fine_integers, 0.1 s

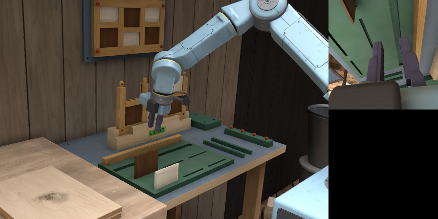R 606 196 128, 18 0 -98, 98 0 18, 21. Base. Camera -202 987 511, 67 -68 -28, -70 -71 5
60595,19629,12795,21238,21263,1863,2084,0,0,0

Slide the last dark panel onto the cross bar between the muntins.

58051,23675,11300,21316,21522,1631,2084,0,-10,-1
